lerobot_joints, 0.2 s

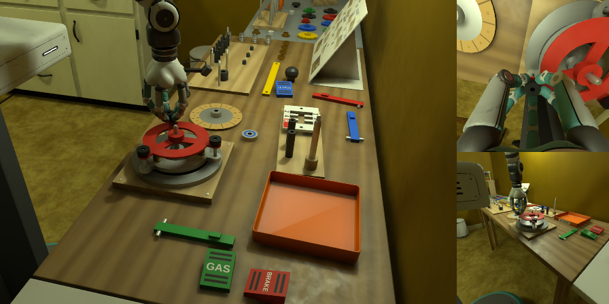R joints -34 30 126 0 25 161, 405 229 105, 0 0 -100, -60 -80 0, 26, tips 0 -22 147, 19 -6 147, 12 17 146, -13 17 147, -20 -7 147. Torso joints 754. Camera 787 -616 613, -21 80 -56, 96 27 2
{"j1.pos": -33.5, "j2.pos": 29.6, "j3.pos": 125.7, "j4.pos": -0.3, "j5.pos": 24.5, "j6.pos": 160.6, "grip.pos": 17, "thumb_x.pos": 0.0, "thumb_y.pos": -21.8, "thumb_z.pos": 147.0, "index_x.pos": 19.4, "index_y.pos": -6.1, "index_z.pos": 147.1, "middle_x.pos": 12.1, "middle_y.pos": 16.8, "middle_z.pos": 146.4, "ring_x.pos": -12.5, "ring_y.pos": 16.9, "ring_z.pos": 146.8, "little_x.pos": -19.7, "little_y.pos": -7.0, "little_z.pos": 146.9, "t1.pos": 753.8}

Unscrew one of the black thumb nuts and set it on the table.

{"j1.pos": -33.5, "j2.pos": 29.6, "j3.pos": 125.8, "j4.pos": -0.3, "j5.pos": 24.5, "j6.pos": 135.7, "grip.pos": 6, "thumb_x.pos": 0.0, "thumb_y.pos": -11.7, "thumb_z.pos": 141.5, "index_x.pos": 5.3, "index_y.pos": -2.0, "index_z.pos": 139.6, "middle_x.pos": 5.1, "middle_y.pos": 6.7, "middle_z.pos": 139.9, "ring_x.pos": -4.5, "ring_y.pos": 6.4, "ring_z.pos": 139.3, "little_x.pos": -7.2, "little_y.pos": -2.4, "little_z.pos": 139.5, "t1.pos": 753.8}
